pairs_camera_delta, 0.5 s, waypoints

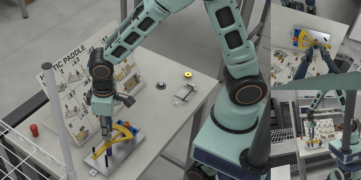R -90 132 1126, 0 72 69, -12 69 -72, 26. Base. Camera 1008, 0 -72 -69

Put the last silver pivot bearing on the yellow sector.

position x=+0 y=+10 z=+10 rotation rx=+0.0 ry=+0.1 rz=-0.1 grip=-13 | base forward=+0 left=+0 turn_left=+0.0
